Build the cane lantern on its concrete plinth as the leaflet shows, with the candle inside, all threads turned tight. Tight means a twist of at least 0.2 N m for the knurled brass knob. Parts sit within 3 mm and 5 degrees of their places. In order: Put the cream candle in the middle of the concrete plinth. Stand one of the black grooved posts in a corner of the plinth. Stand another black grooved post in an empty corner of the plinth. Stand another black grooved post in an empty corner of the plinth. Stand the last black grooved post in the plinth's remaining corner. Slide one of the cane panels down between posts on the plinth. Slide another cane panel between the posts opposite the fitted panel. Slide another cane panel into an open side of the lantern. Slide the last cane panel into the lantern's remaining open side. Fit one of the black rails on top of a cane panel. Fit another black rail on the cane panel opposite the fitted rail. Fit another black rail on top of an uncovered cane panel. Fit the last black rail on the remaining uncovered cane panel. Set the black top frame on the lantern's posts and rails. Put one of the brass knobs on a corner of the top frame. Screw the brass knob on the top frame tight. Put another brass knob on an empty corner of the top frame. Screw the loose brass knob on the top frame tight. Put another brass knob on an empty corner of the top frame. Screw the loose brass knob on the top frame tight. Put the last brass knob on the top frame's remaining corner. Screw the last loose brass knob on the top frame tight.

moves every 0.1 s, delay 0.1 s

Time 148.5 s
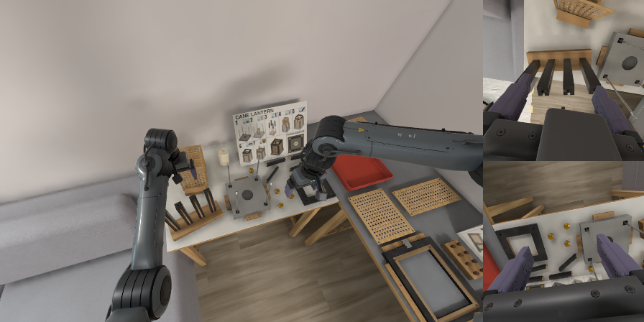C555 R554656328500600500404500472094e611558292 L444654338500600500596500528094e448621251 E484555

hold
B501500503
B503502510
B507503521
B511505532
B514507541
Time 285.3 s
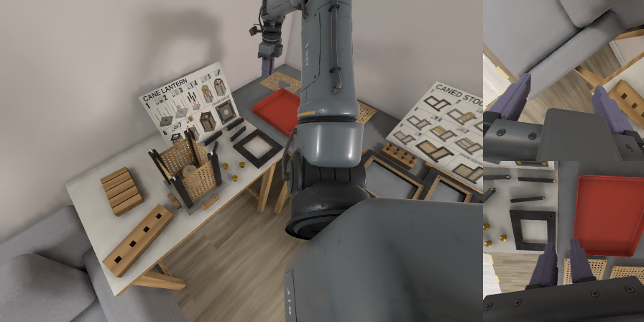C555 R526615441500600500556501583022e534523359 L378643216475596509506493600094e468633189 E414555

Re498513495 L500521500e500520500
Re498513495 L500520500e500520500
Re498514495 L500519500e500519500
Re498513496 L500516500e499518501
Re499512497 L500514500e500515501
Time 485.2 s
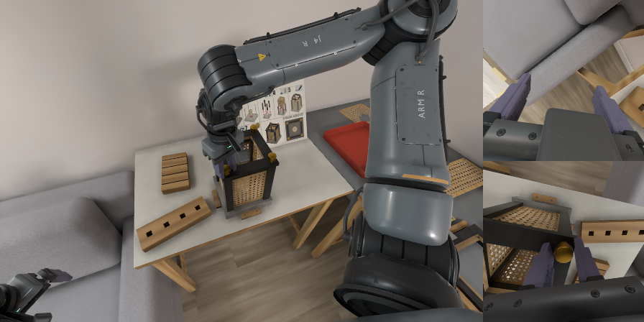C548 R494611334500600500426500433040e567525339 L387646263481596518545493589094e460635203 E437548

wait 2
R500496500
R500493500
R500495500
hold
R500500500
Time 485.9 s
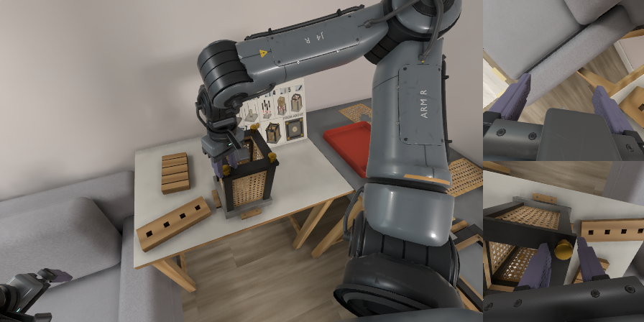C548 R494610335500600500426500433041e567524338 L387646263481596518545493589094e460635203 E437548

hold
R500499500 L500499500
R500495500e500493499 L500495500e500495500
R500487500e500485499 L500487500e500487500
R500481500e500480500 L500481500e500481500
R500480501e500480500 L500480500e500480500
R500484500e500484500 L500484500e500483500
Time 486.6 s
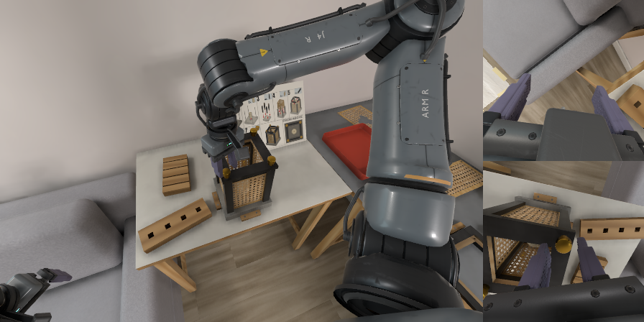C548 R487606335500600500426500433041e561520338 L381642264481596518545493589094e453632204 E437549

R500492500e500491500 L500492500e500491500
Re500498500
hold
hold
R500499500
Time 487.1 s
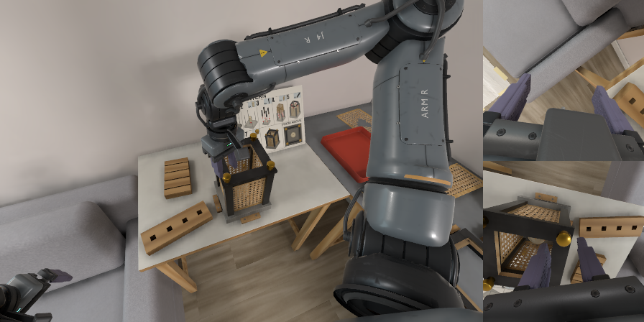C549 R492608338500600500425500433041e566522341 L386645267481596518545493589094e458634207 E437548

hold
B505498508
B514493524
B524488541
B533484554
B537483560
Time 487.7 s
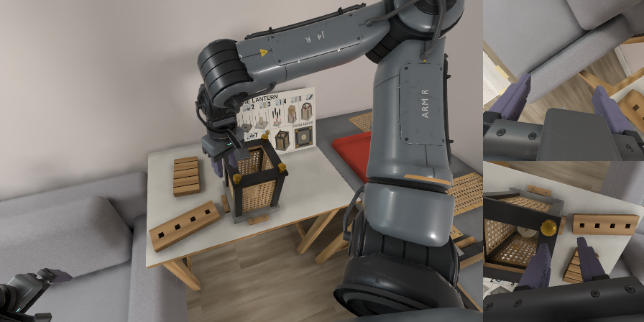C548 R486607339500600500427500432041e559521344 L380644266480596517543493590094e453633208 E437549

B535483559
B529486550
B520490535
B510495516
hold
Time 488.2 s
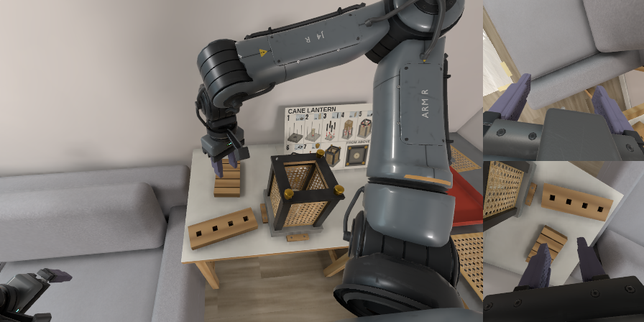C549 R485604340500600500426500433041e558518343 L379641268480596518544492589094e452630208 E437548

hold
hold
hold
hold
hold
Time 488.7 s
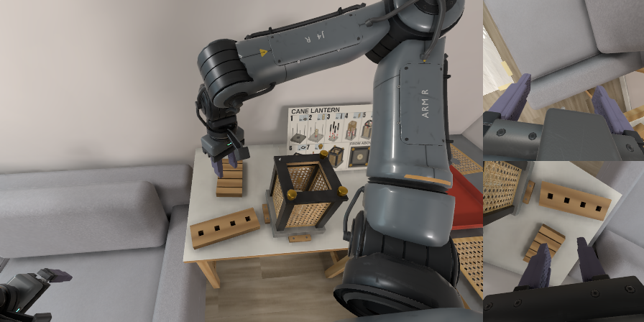C549 R487604339500600500425500433041e560518342 L380641268481596518545493589094e452630208 E437549

E499500
E486502
E460505
E432510
E418512
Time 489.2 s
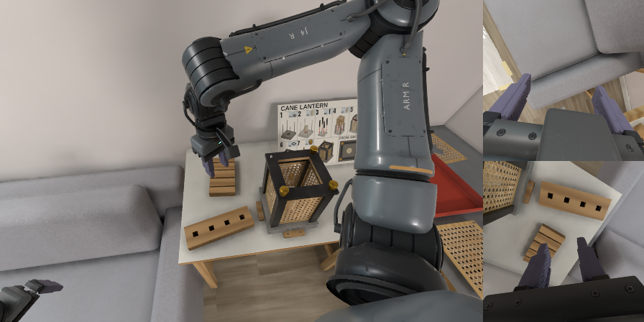C549 R481604338500600500429500429041e554518346 L378641261480596517540493591094e454630206 E432549

E425511
E451507
hold
hold
hold
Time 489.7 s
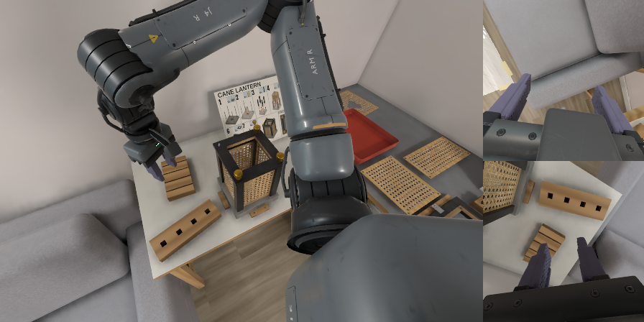C552 R452603323500600500457500410041e518517354 L381640216475596509507493599094e471629189 E415552

hold
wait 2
R504497504500498500505
R508494511500496500500e514496501
R517498521499492499500e525496502
R525503531498488499500e534498504
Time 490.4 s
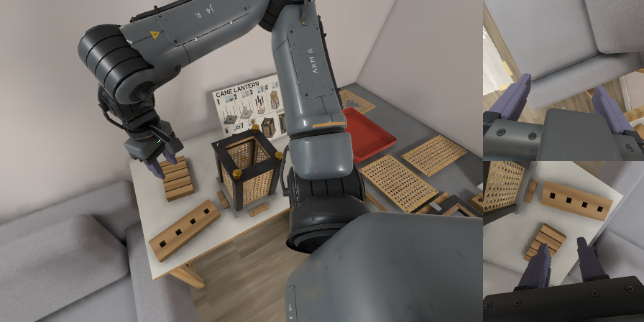C552 R453602325500600500461500408041e520517355 L381640215475596509506493600094e471629189 E414552

R532505540498485499500e541501506
R536505545498483499500e543500503
R537506547498482499500e542503502
R537507547498482500500e538505500
R538507547498482500500
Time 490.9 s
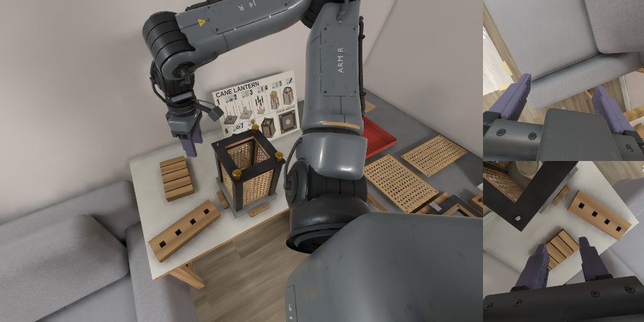C552 R470604346502600496489496401046e542518357 L381640215475596509506492600094e471629189 E414552

R538506548498482499500
R538506548498482499500
R537506548499482500500
R536505547499482500500
R534506544498484500500
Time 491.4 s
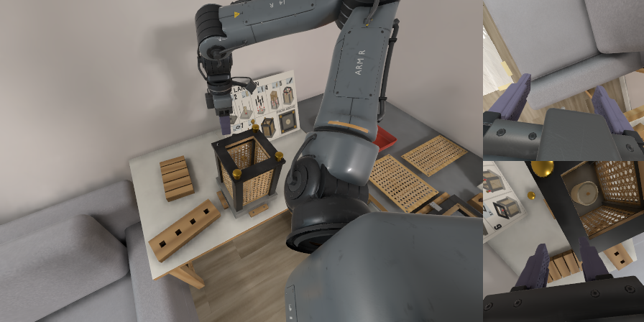C552 R490608372504600491523491403046e557518354 L381639215475596509506493600094e471629189 E414552

R528510536499487500500
R521518527500490500500
R512532516500494500500
R505546507
R502555503500499500500
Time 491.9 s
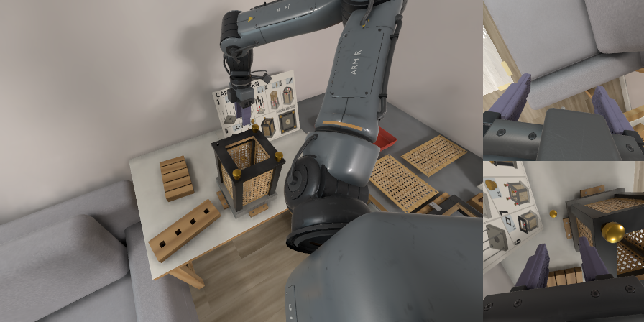C552 R504617389505599489544488411046e557520356 L381640215475596509506493600094e471629189 E414552

R501559502e490525519
R501560502e488525518
R501558501501499500500
R501551501
R501543501
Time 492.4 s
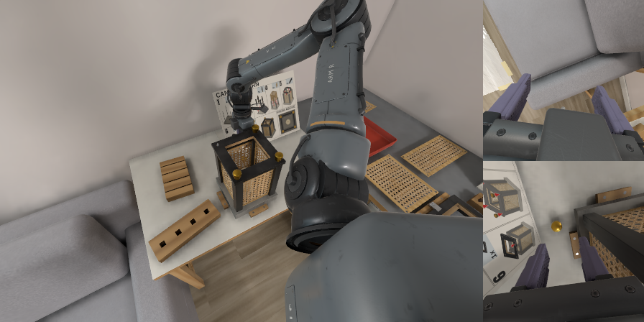C552 R505650391506599489545487412046e552535366 L381640215475596509506493600094e471629189 E414552

R501531501
R500520501
R500510501
hold
R500500500
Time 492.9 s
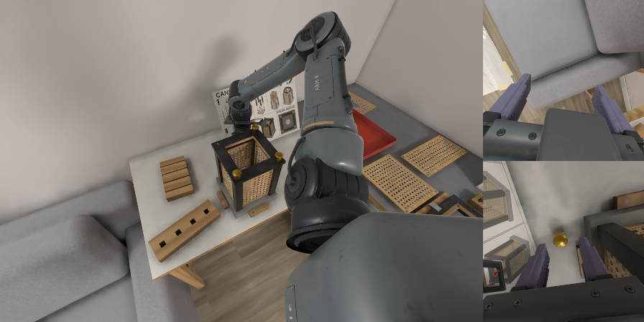C552 R505665391506599489546488412046e548544370 L381640215475596509506493600094e471629189 E414552

hold
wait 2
R499506500
R499513500
R500519500
R500521500
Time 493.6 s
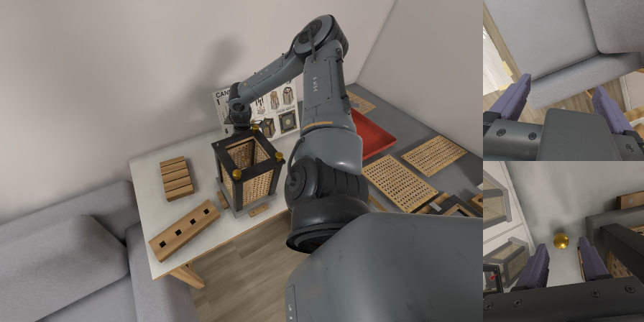C552 R505668391506599489546488412046e547546371 L381640215475596509506493600094e471629189 E414552

R500518500
R500513499
R500507500
hold
hold
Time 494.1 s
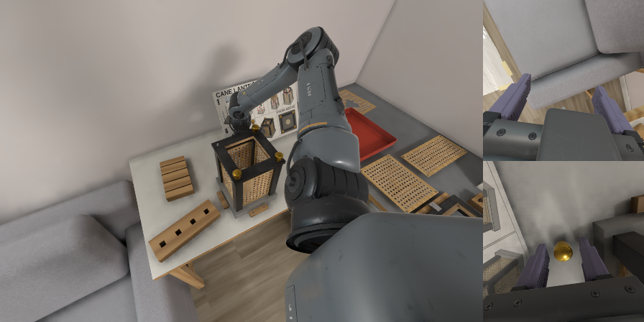C552 R505676391506599489546488412046e545551373 L381640215475596509506493600094e471629189 E414552

R500499500500500500460
R500500500500500500460
R500500500500500500460
hold
R500500500500500500467
R500500500
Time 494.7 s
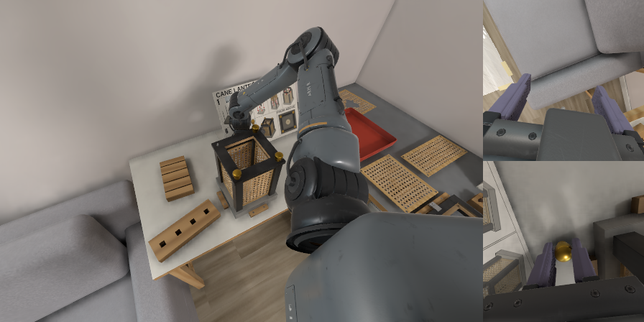C552 R505676391506599489546488412025e545551373 L381640215475596509506493600094e471629189 E414552

hold
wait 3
R500490500
R500478500500499500500
R499464500
R499452499500498500500
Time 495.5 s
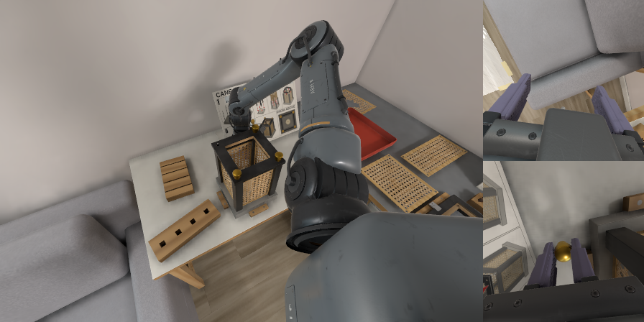C552 R505670391506599490546488412025e547548372 L381640215475596509506493600094e471629189 E414552

R499443498500497500500
R499439498499496500500
R498439497499494501500
R497443496500492501500
R497453495500491500500
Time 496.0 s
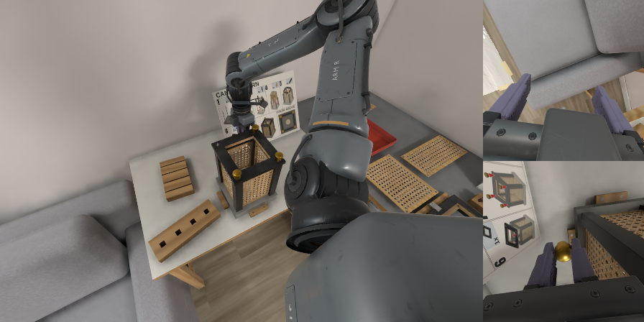C552 R504638390505599491554489416025e554529363 L381640215475596509506493600094e471629189 E414552

R496464495500491500500
R497476497500493501500
R498485497500495501500
R497486496500494500500
R496482496500491500500
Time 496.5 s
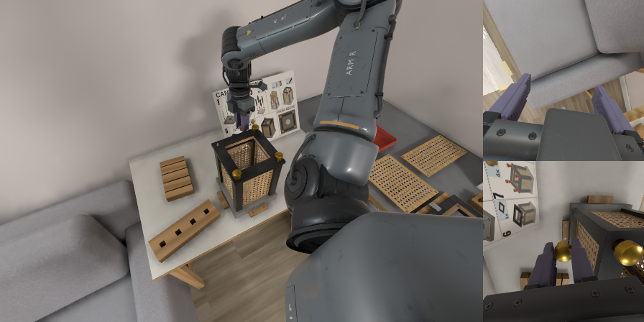C552 R502622387506600492565490424025e556520356 L381640215475596509506493600094e471629189 E414552

R495477493500485501500
R493475490500480502500e506493492
R493481489501481501500e506498496
R494489491501484501500e503502500
R495494494500488500500e503504502
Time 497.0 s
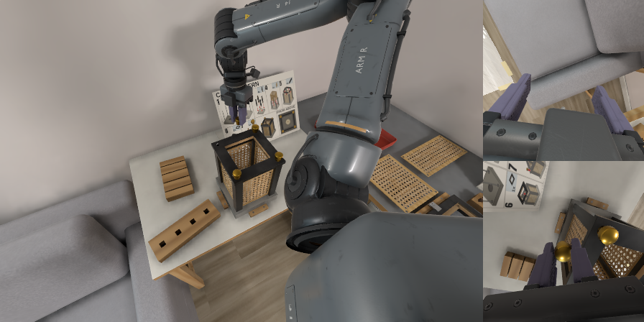C552 R499611383506600495585492447025e557515352 L381640215475596509506493600094e471629189 E414552

R496498496500491500500e502505503
R495498494500488501500e500501501
R494497491501483501500
R491496487501476500500
R488496484501469500500
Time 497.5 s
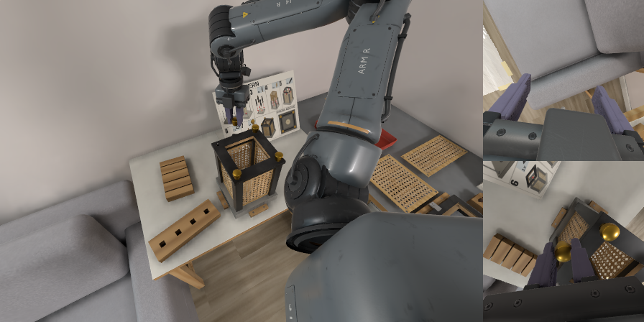C552 R496609379506600498596494472025e558516352 L381640215475596509506493600094e471629189 E414552

R487496482501466500500e496498500
R487496482501466500500e498503504
R487497482501467500500e495500501
R487497482501467499500e491495497
R487497482501466498500
